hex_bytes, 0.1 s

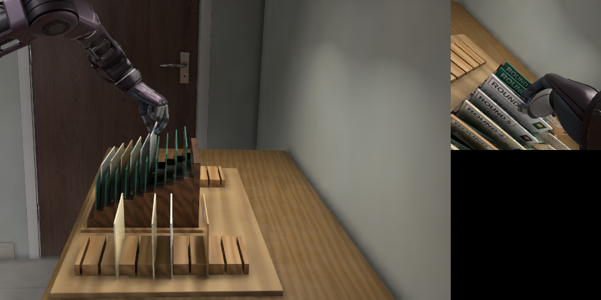R -158 301 1269, 4 100 -2, 100 -4 8, 0, tips 12 34 104, 20 45 105, 5 45 105, -8 36 47, -18 35 42. Base. Camera 521, 1 26 96, 100 -4 0

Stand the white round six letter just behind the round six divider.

80480083A800800800FFF800800800800800800800800800800800800800800800800800800
